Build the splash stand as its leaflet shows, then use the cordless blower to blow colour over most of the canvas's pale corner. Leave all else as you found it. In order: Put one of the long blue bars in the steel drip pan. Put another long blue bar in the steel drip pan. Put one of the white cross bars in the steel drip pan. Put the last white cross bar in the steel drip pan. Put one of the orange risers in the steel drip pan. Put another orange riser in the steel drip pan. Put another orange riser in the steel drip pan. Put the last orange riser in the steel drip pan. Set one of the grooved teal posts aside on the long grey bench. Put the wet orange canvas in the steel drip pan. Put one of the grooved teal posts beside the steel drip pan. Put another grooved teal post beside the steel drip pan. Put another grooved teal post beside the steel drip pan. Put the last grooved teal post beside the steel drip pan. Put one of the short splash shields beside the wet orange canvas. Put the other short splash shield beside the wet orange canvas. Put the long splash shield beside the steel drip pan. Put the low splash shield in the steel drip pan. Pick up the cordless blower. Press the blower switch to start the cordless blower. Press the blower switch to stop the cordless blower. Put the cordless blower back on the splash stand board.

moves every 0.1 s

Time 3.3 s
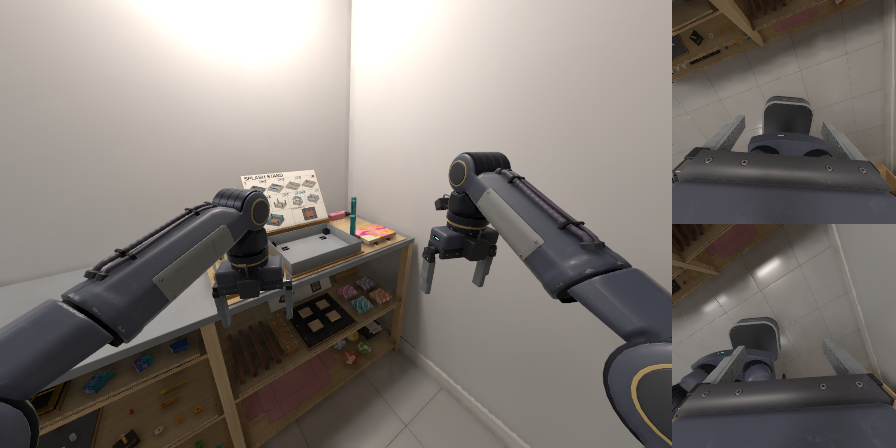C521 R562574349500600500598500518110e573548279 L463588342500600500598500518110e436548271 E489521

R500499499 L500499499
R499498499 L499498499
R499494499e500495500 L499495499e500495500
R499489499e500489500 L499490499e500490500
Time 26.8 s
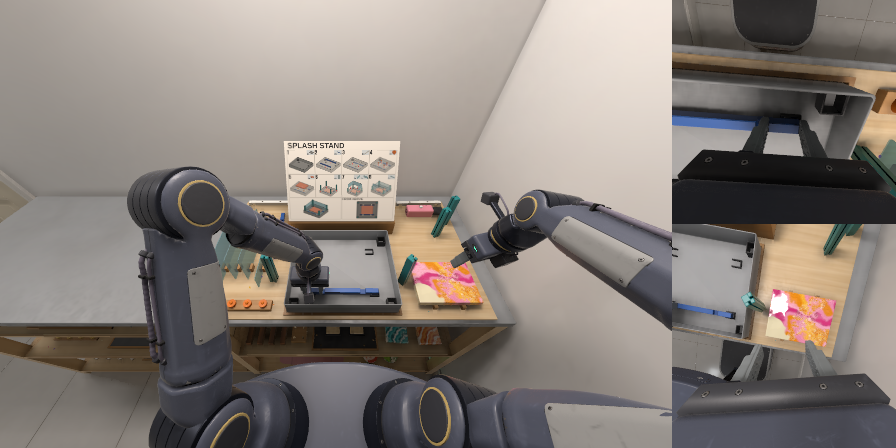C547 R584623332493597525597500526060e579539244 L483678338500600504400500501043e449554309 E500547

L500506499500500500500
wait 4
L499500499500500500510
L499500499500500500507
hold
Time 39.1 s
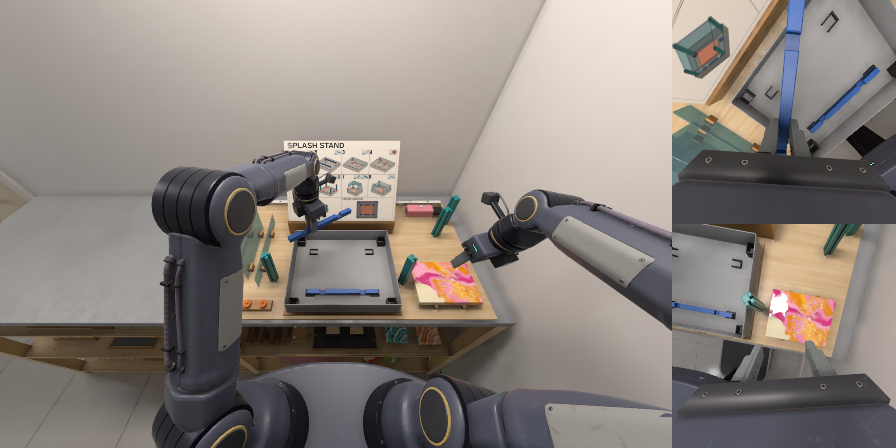C547 R584623331493597525597500526060e579539244 L484640374503600498555497417015e462552305 E500547

L515510506502519499500
L516510506502519499500
L515510506502519499500
L514511506502518500500
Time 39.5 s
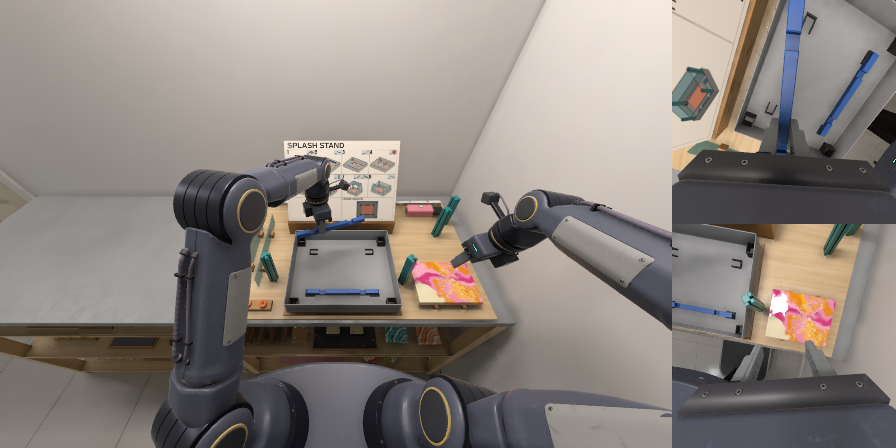C547 R584623331493597525597500526060e579539244 L491644377503600499530498405015e463555310 E500547

L513511506502518499500
L512512505501519499500
L510514504501518499500
L510527504501511500500
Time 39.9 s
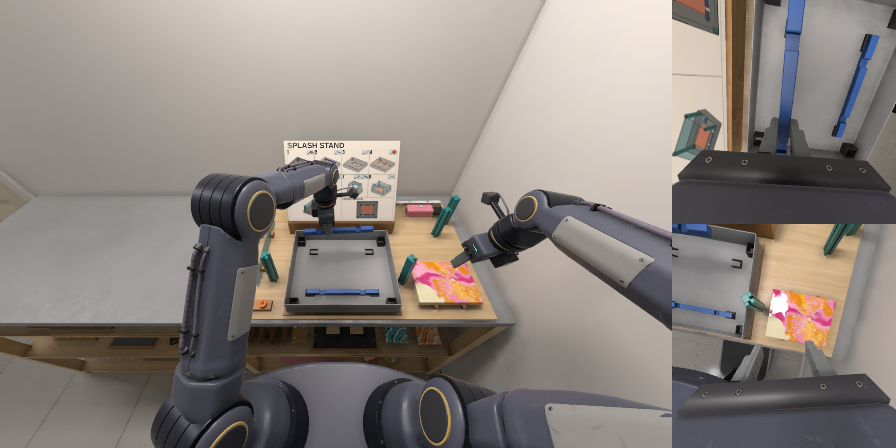C547 R584623331493597525597500526060e579539244 L496649379504600500506499400015e465560314 E500547

L510539504501504500500
L507543502
L502535500
L499527499e507512508
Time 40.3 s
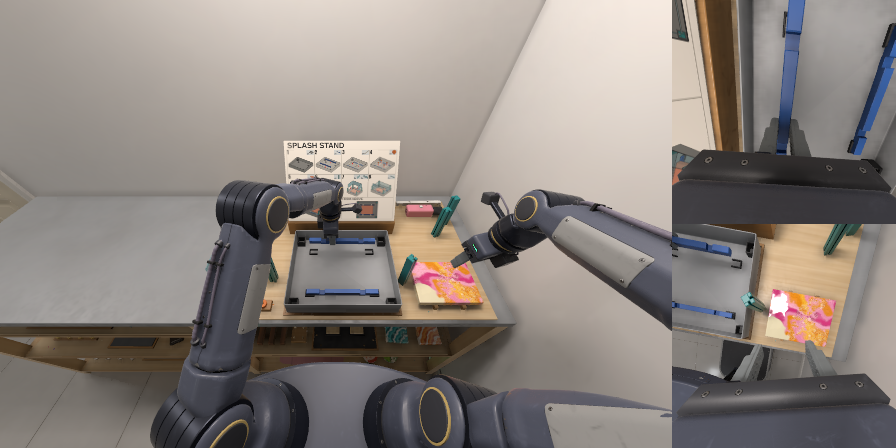C547 R584623331493597525597500526060e579539244 L499666381504600500499500400015e468567319 E500547

L499519499
L499515499
L499513499
L499508499
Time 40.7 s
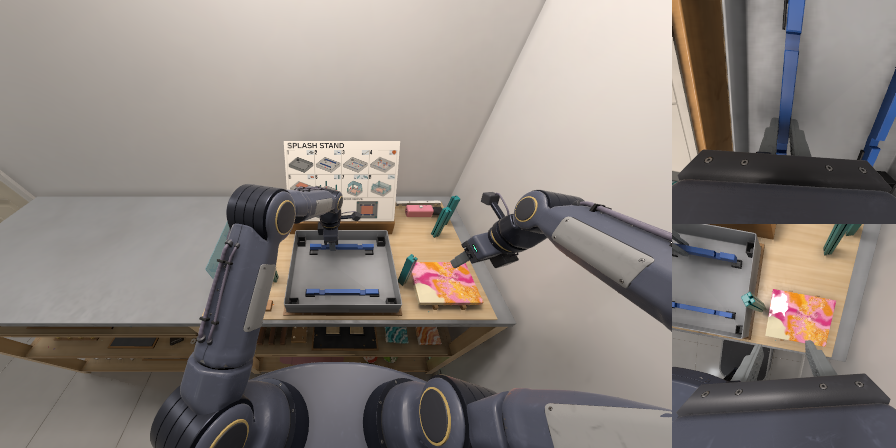C547 R584623331493597525597500526060e579539244 L499673381504600500500500400015e470571322 E500547

hold
hold
hold
hold
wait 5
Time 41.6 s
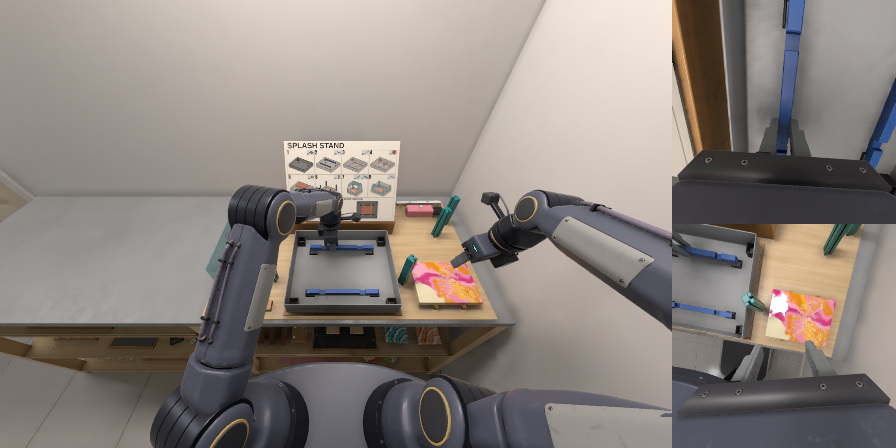C547 R584623331493597525597500526060e579539244 L499675381504600500500500400015e470571322 E500547

L499506499
L498511499
L498512499
L499509500
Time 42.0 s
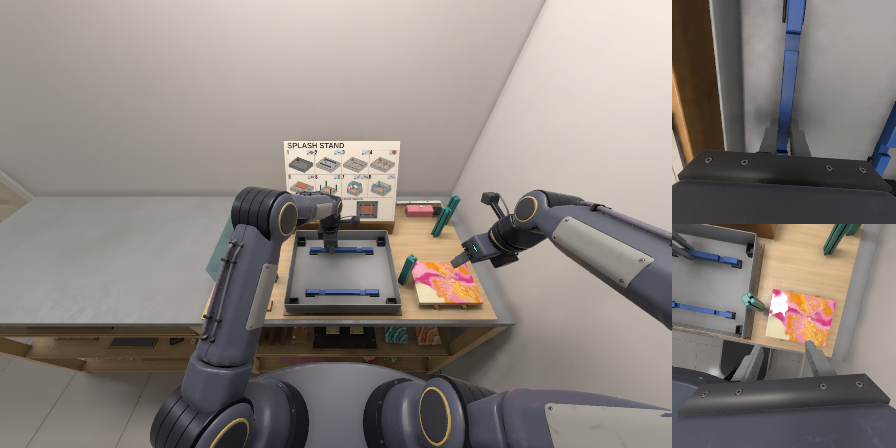C547 R584623331493597525597500526060e579539244 L499679381504600500500500400015e470573323 E500547

L499508499
L499507499
L499505499
hold
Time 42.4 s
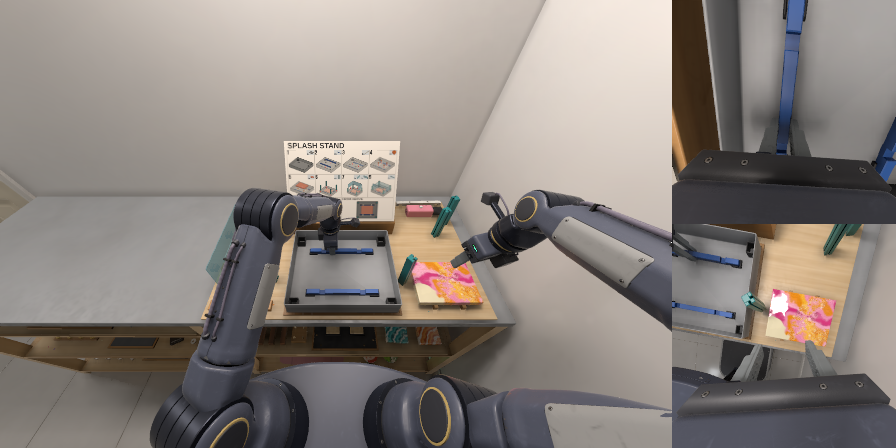C547 R584623332493597525597500526060e579539244 L499681381504600500500500400015e471575324 E500547

hold
L499503499500500500517
hold
hold
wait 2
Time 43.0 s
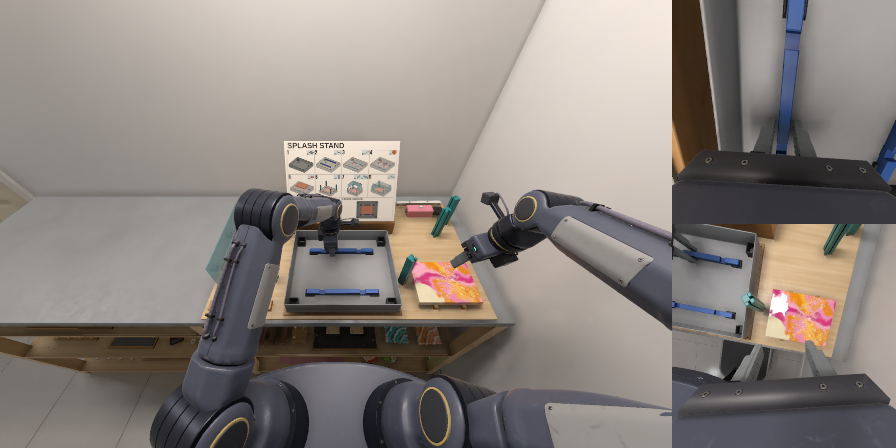C547 R584623332493597525597500526060e579539244 L499681381504600500500500400025e471575324 E500547

hold
L499496499
L499486499
L497474498
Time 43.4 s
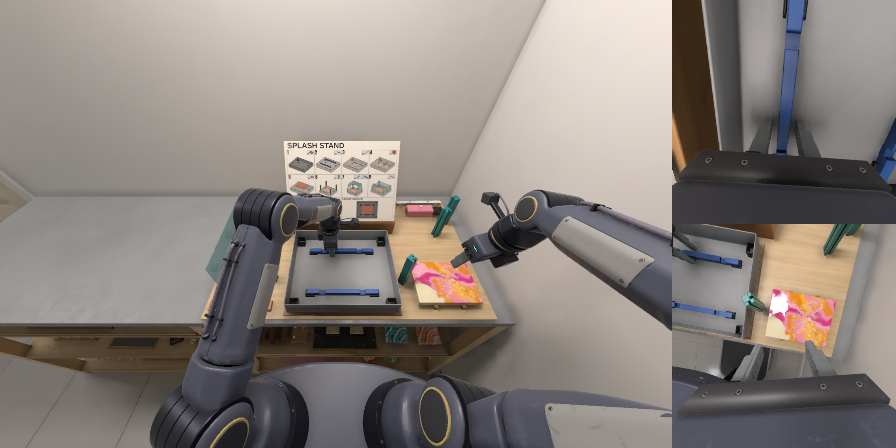C547 R584623331493597525597500526060e579539244 L499680381504600500500500400032e470574323 E500547

L491462493500497499500
L484456488500492498500
L475457483500488498500
L468461479500485498500
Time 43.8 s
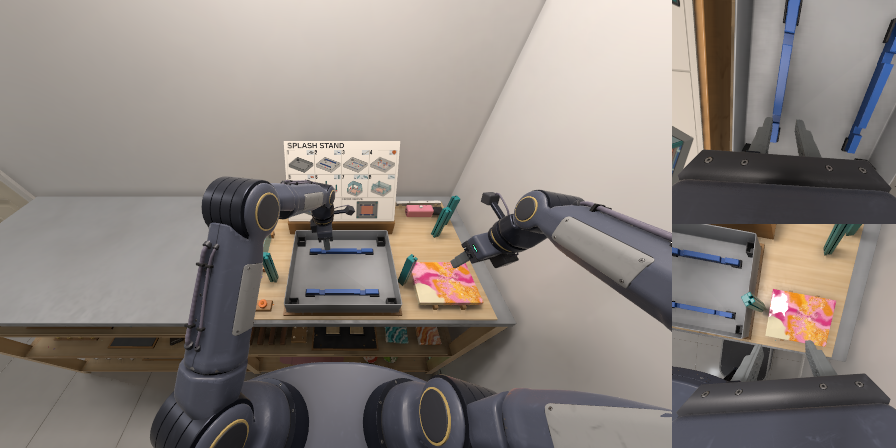C547 R584623331493597525597500526060e579539244 L493663377506600501510500400032e464561316 E500547

L465465476500483497500
L463466475500482497500
L462468475501482497500
L462469475501482497500e477475463
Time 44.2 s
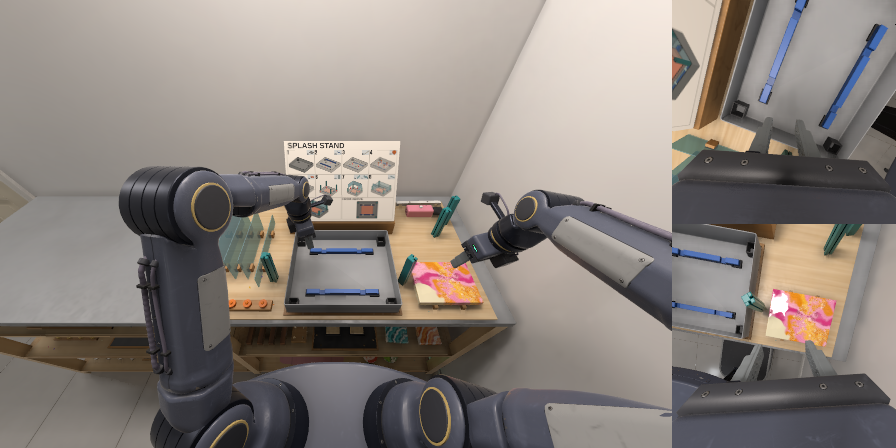C547 R584623331493597525597500526060e579539244 L480651369509600503531500405032e452548302 E500547

L461470474501481497500
L462473474501482498500
L461475475501482498500
L460476475501481498500
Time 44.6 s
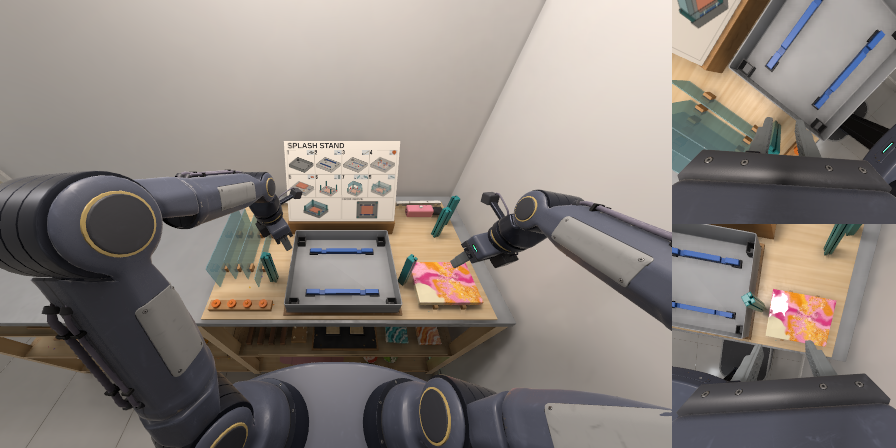C547 R584623332493597525597500526060e579539244 L462637357512599509558500419032e442540285 E500547

L461478474502481498500
L461480474502482498500
L460483474502482498500
L459485474502482498500
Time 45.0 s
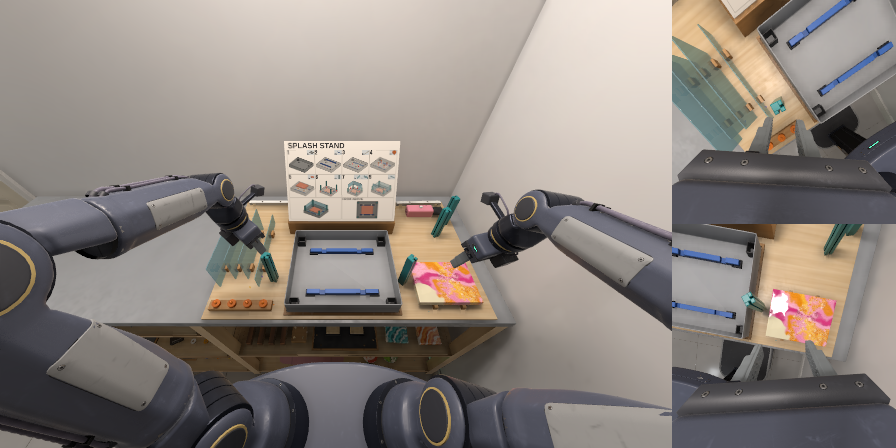C547 R584623332493597525597500526060e579539244 L447630348512598515576500435032e430537268 E500547

L460487474502482499500
L461489475502482499500
L465491477502483499500
L467492479502483499500
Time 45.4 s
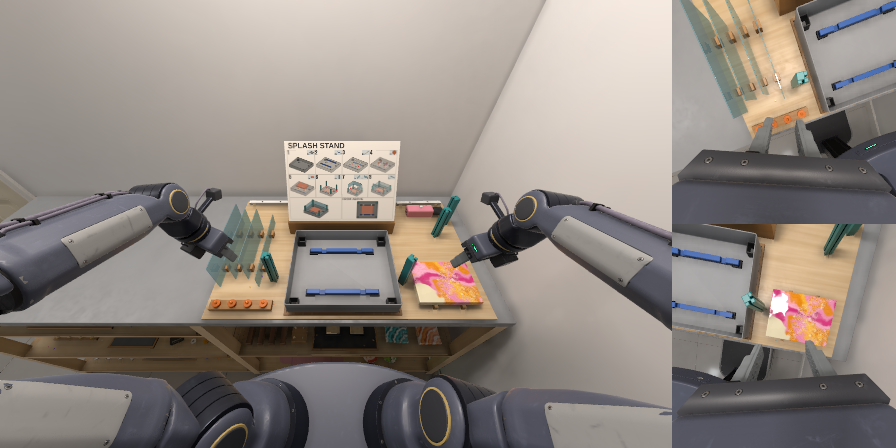C547 R584623332493597525597500526060e579539244 L429625337510597522591500459032e420540251 E500547

L473494483502486500500
L480496487502491500500
L489498492501495500500
hold
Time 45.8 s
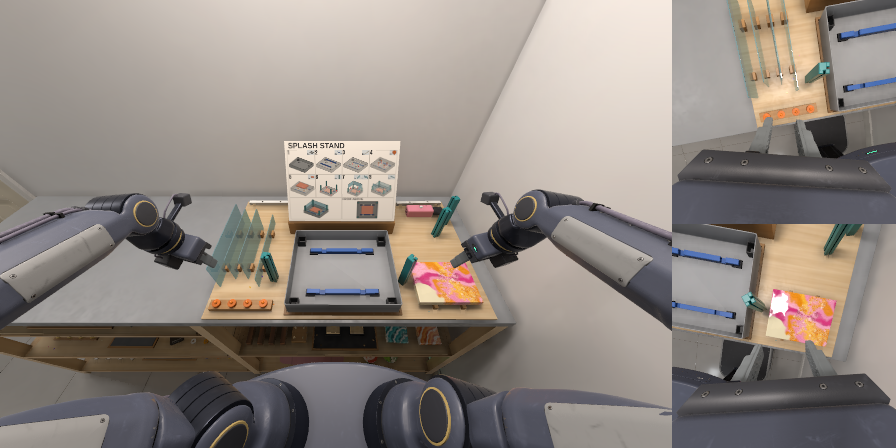C547 R584623332493597525597500526060e579539245 L420623332507596526597500474032e416542242 E500547

hold
hold
hold
L500499500
hold
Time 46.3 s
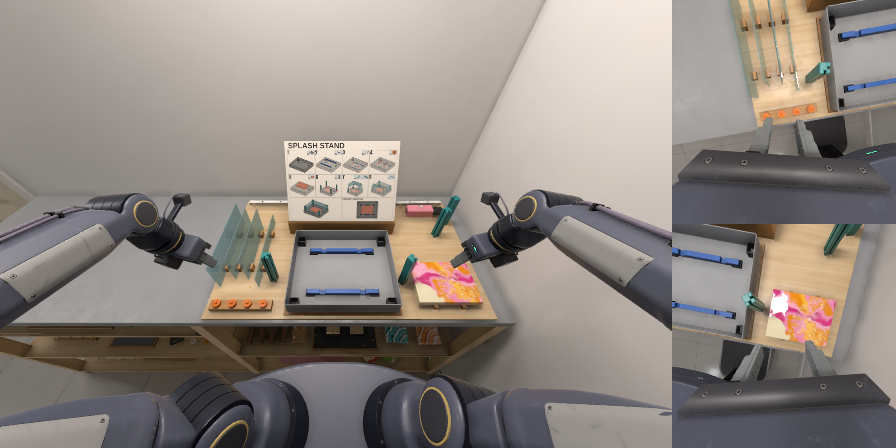C547 R584623332493597525597500526060e579539244 L420623332507597525597500474032e416542242 E500547

hold
hold
B497501495
B488505481
B475511463
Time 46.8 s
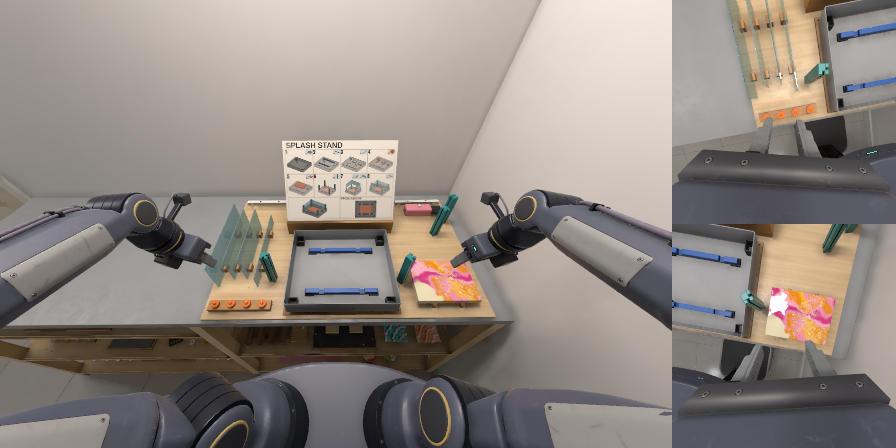C547 R584623331493597524597500526060e579539243 L420623331507597525597500474032e416542241 E500547

B466516448
L499499496 B462517442
B465516447
B473512459
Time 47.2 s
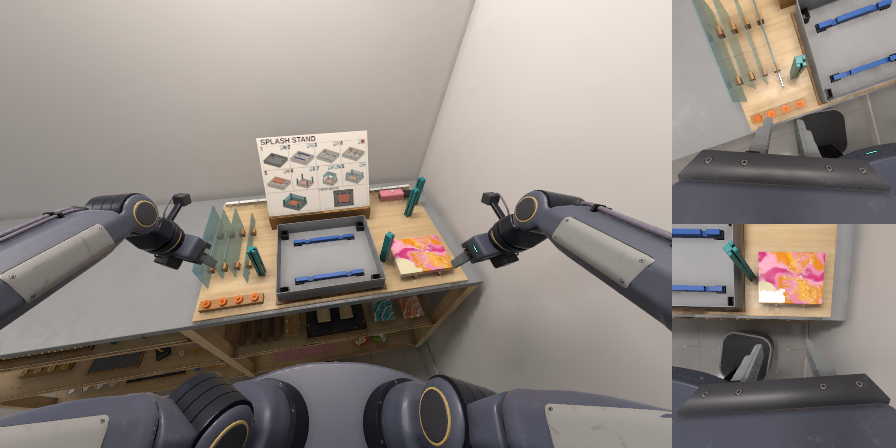C547 R584623332493597525597500526060e579539245 L420623332507596526597500474032e416542243 E500547

B487506478
B496502491
B498502491
B496505483
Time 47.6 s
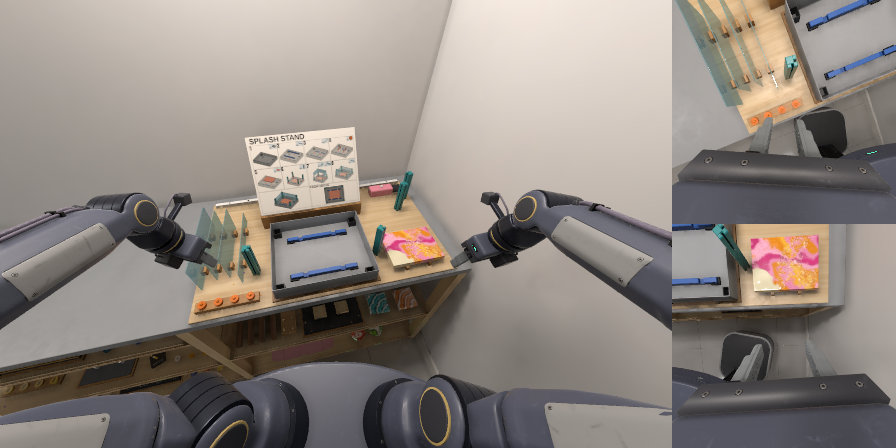C547 R584623332493597525597500526060e579539244 L420623332507597525597500474032e416542242 E500547

B492508473
B489511464
B487513456
B487515450
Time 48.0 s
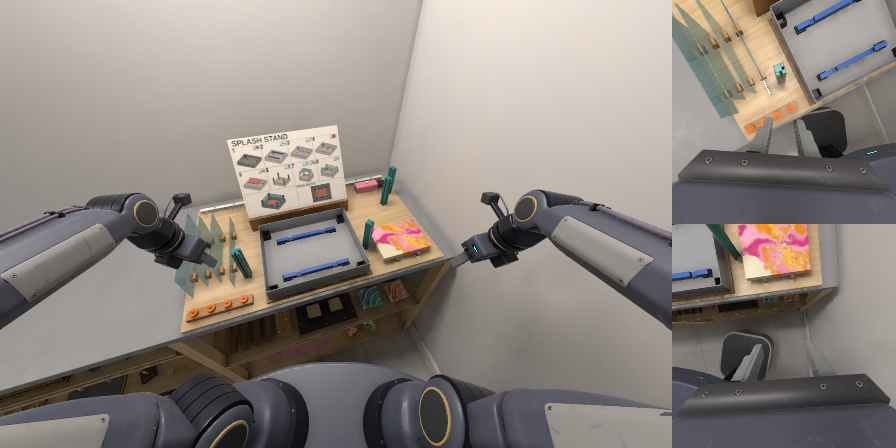C547 R584623332493597525597500526060e579539245 L420623332507596525597500474032e416542242 E500547

B485517442
B483520434
B481521430
B480522426
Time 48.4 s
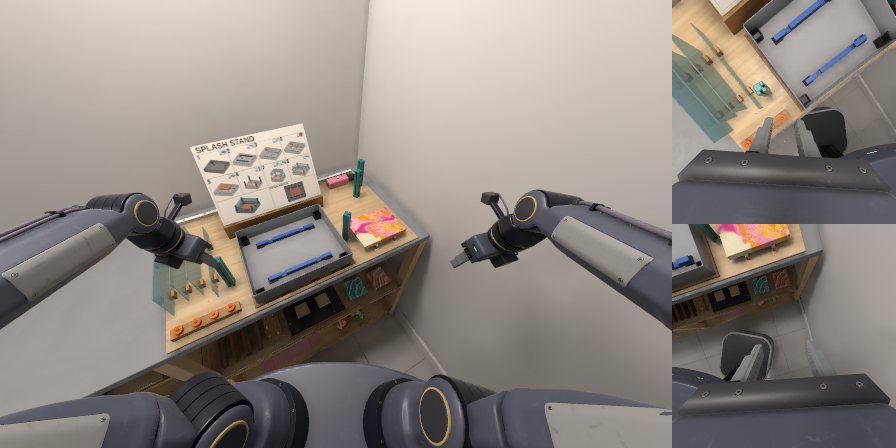C547 R584623332493597525597500526060e578539242 L420623332507597525597500474032e415542244 E500547

B479524420
B478525417
B478526416
B478526416
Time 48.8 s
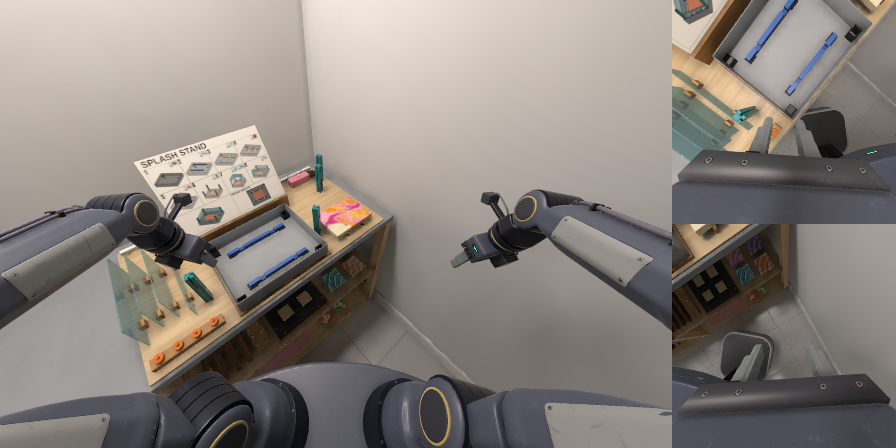C547 R584623332493597525597500526060e579539245 L420623332507597525597500474032e416542243 E500547

B478526416
B478525416
B479525417
B479524418
